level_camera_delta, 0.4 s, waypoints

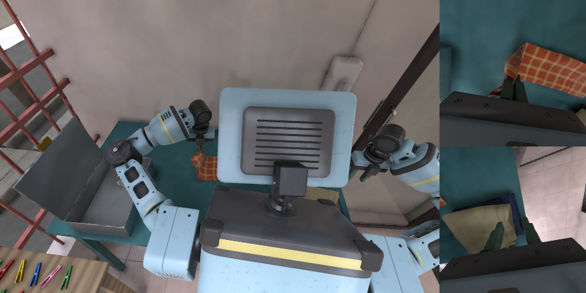R 520 666 461, 0 100 0, 99 0 -13, 40. L -72 711 633, -4 100 0, 100 4 4, 4. Base. Camera 1569, 1 74 68, 100 -2 0

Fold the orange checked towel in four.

R500500500 L545469500500502508497
